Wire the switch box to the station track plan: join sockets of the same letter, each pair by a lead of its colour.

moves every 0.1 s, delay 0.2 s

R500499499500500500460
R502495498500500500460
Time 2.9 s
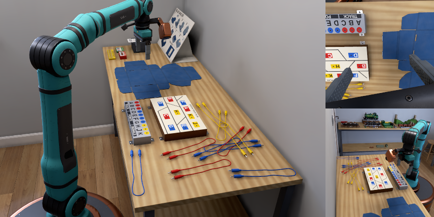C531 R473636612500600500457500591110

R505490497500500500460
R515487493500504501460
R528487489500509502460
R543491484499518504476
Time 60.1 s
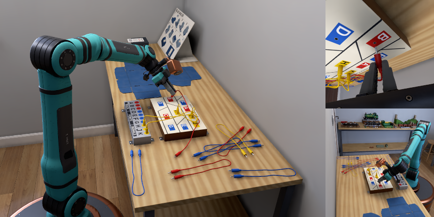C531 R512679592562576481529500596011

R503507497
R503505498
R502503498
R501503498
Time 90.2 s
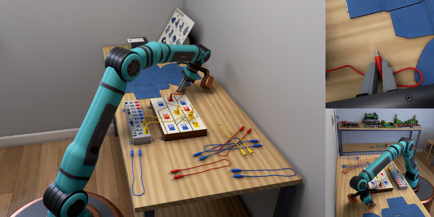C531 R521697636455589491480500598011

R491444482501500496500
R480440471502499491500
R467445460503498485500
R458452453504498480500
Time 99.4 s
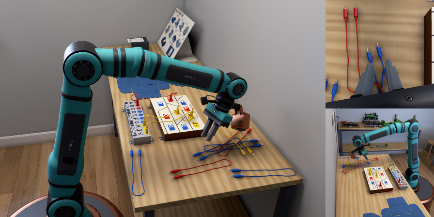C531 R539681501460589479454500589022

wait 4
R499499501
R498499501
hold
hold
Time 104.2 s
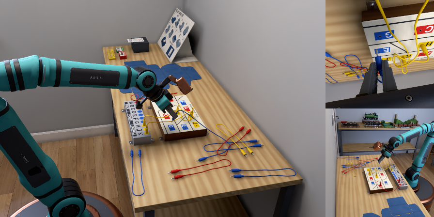C531 R510672529555581518467501594011

R499507501
hold
hold
hold
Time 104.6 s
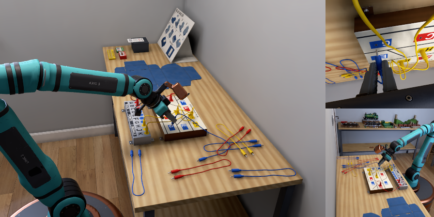C531 R509679531561577521467500594011

R501504500
R502508500
R504509501
R504508501
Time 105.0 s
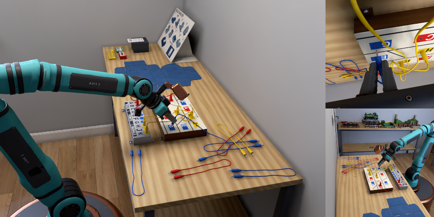C531 R509679531561577521467500594011

R503505501
R501504500
R500503499
R499503499
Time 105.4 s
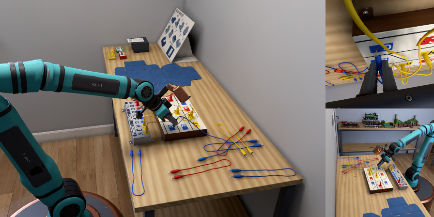C531 R511682532560577521467500594011

R497502499
R495502498
R493502497
R492502496
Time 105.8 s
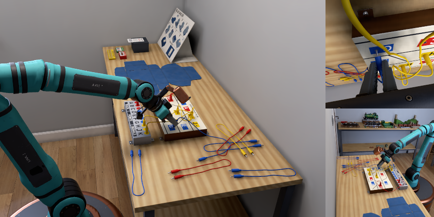C531 R511683532561577521467500594011

R492503497
R493503497
R494503497
R495502498
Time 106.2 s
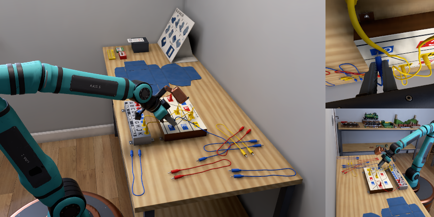C531 R509683531561576521467500594011

R496503498
hold
R497505498
R497508498
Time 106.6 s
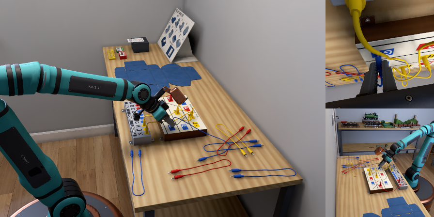C531 R508684531561576521467500594010

R497512499
R497514499
R498515499
R498513499
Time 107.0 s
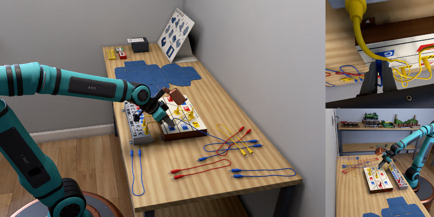C531 R508684531562575522467500594010

hold
hold
hold
R498506499
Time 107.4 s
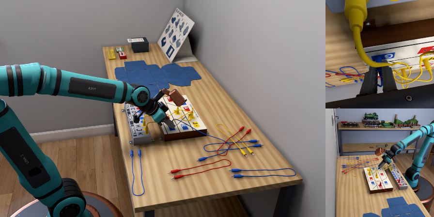C531 R508686531563575522467500594010

R498500499498500503510
R498499499498500503508
hold
hold
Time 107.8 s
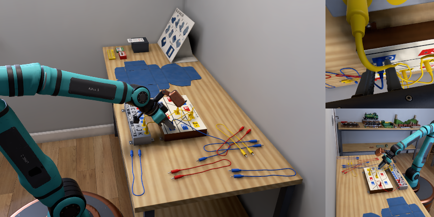C531 R508687530562576521467500594020

R498497499
R495493498
R490487496
R484478494
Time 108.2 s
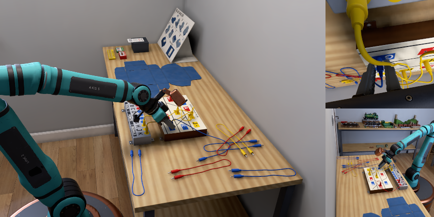C531 R508686530561577521467501594018

R481471492
R485463490
R493459487500500502504
R509461481497499508500
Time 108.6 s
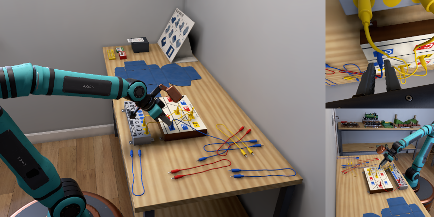C531 R503679529561577521467501594018

R524469475494497517500
R538479470490496525500
R547489468487494531500
R552496466485494534500
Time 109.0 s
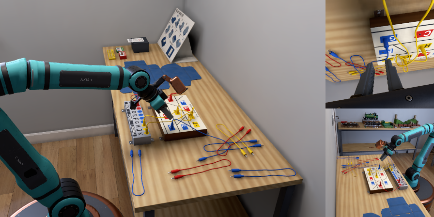C531 R506668523552583519466500594022

R554502465484494536500
R554507465483494536500
R552512466483494536500
R550516467482494536500
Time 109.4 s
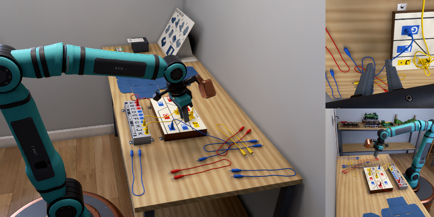C531 R519667514524597510460501592022

R547520468482494534500
R541523471482494531500
R533525475484495526500
R522526480488496519500
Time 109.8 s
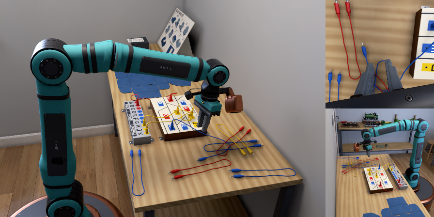C531 R536672502482598491453500588022

R512524485492498513500
R505518490
R501511495
hold
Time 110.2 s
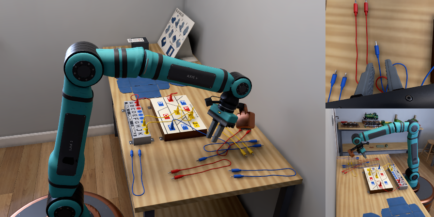C531 R543680496462590478450500587022

hold
hold
hold
hold
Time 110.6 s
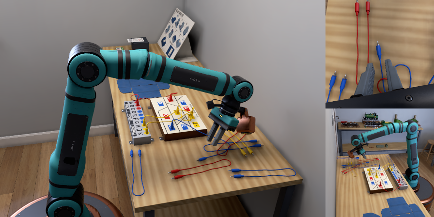C531 R544682495461589477450500587022

R496507497500502500500
R492515494500504500500
R488525491499506500500
R485530489499507500500
R484532490
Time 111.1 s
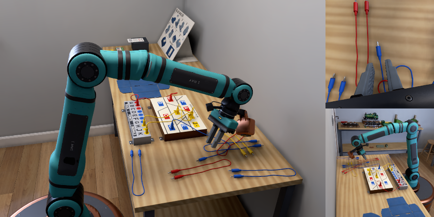C531 R543685494460589478452500588022

R485530491
R487524494
R491516496
R494509498
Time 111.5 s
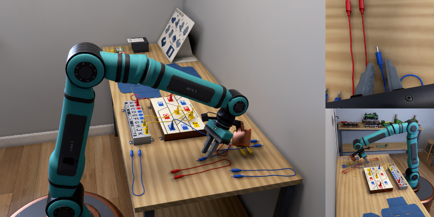C531 R538695491459589480456501590022

hold
hold
R499500500500500500478
hold
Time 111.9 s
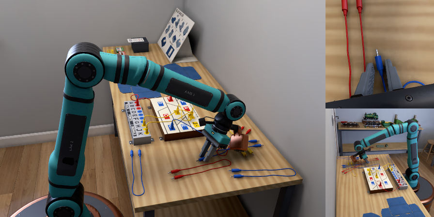C531 R537698491459589480457501590022

R499500499
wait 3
R499492500
R500482501
R498467505
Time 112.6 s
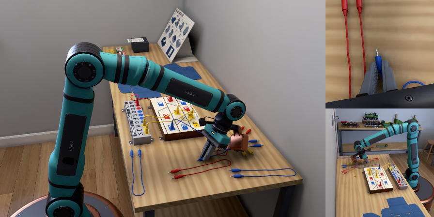C531 R537698491459589480457500590010

R493454510501500499500
R482445519502501496500
R470441528504502492500
R457445537507503486500
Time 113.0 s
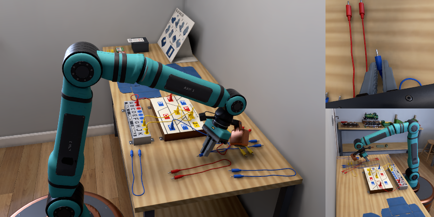C531 R536691492459589480457501590010

R448453544509504481500
R442463547511504477500
R439471548512505475500
R438478549513505473500
